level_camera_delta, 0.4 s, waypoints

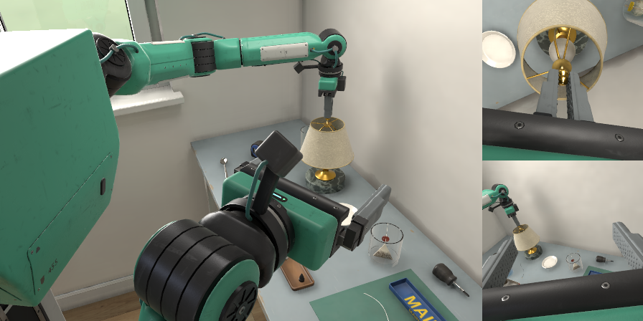R 79 252 365, 62 12 78, 77 10 -63, 110. L 225 526 1096, 0 100 0, 34 0 94, 11. Base. Camera 786, -4 53 85, 100 8 0

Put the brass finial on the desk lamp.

R499500500 L500509499500500499489 B500500500
